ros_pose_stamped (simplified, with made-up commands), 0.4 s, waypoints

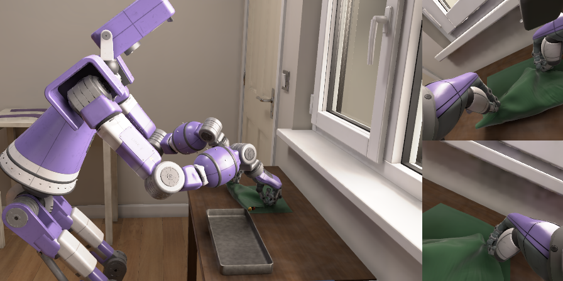R 634 -60 19, 0 21 -98, 100 -1 0, 0, tips 16 43 121, 23 55 125, 6 55 123, -10 43 56. L 547 81 49, 0 0 -100, -94 -35 0, 0, tips 16 -44 125, 25 -49 125, 6 -46 125, -10 -43 56. Base. Camera 271 -1420 584, 12 96 -25, 99 -11 3
right_pose: {position: {x: 0.6339, y: -0.0604, z: 0.0193}, orientation: {x: -0.705, y: -0.701, z: -0.076, w: 0.074}}
right_gripper: {position: 0.0000}
right_thumb: {thumb_x: 0.0160, thumb_y: 0.0434, thumb_z: 0.1212}
right_index: {index_x: 0.0226, index_y: 0.0554, index_z: 0.1246}
right_middle: {middle_x: 0.0060, middle_y: 0.0548, middle_z: 0.1229}
right_ring: {ring_x: -0.0099, ring_y: 0.0426, ring_z: 0.0561}
left_pose: {position: {x: 0.5469, y: 0.0808, z: 0.0487}, orientation: {x: -0.822, y: 0.569, z: 0.001, w: 0.001}}
left_gripper: {position: 0.0000}
left_thumb: {thumb_x: 0.0161, thumb_y: -0.0442, thumb_z: 0.1250}
left_index: {index_x: 0.0250, index_y: -0.0490, index_z: 0.1253}
left_middle: {middle_x: 0.0060, middle_y: -0.0457, middle_z: 0.1252}
left_ring: {ring_x: -0.0101, ring_y: -0.0430, ring_z: 0.0557}
base: {forward: 0.0000, left: 0.0000, turn_left: 0.000}

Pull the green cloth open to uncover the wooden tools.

right_pose: {position: {x: 0.6340, y: -0.0605, z: 0.0245}, orientation: {x: -0.705, y: -0.701, z: -0.079, w: 0.078}}
right_thumb: {thumb_x: 0.0170, thumb_y: 0.0527, thumb_z: 0.1187}
right_index: {index_x: 0.0218, index_y: 0.0477, index_z: 0.1220}
right_middle: {middle_x: 0.0058, middle_y: 0.0507, middle_z: 0.1220}
right_ring: {ring_x: -0.0099, ring_y: 0.0426, ring_z: 0.0560}
left_pose: {position: {x: 0.5473, y: 0.0813, z: 0.0483}, orientation: {x: -0.821, y: 0.571, z: 0.000, w: -0.001}}
left_thumb: {thumb_x: 0.0161, thumb_y: -0.0590, thumb_z: 0.1203}
left_index: {index_x: 0.0218, index_y: -0.0411, index_z: 0.1220}
left_middle: {middle_x: 0.0054, middle_y: -0.0401, middle_z: 0.1222}
left_ring: {ring_x: -0.0100, ring_y: -0.0421, ring_z: 0.0574}
base: {forward: 0.0003, left: -0.0001, turn_left: -0.001}
